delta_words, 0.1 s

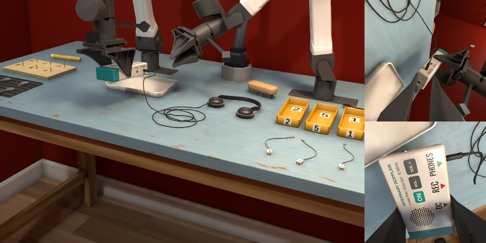R -159 338 1152, 5 99 -11, 77 -11 -62, 70. L -10 314 1194, -80 41 -44, -29 -91 -31, 25. Camera 1210, 1 38 92, 100 -3 0

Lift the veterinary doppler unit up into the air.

R right 1 up 4 away 4 tipnear 1 ccw 4 close 10 L left 17 down 8 away 5 tipnear 2 cw 3
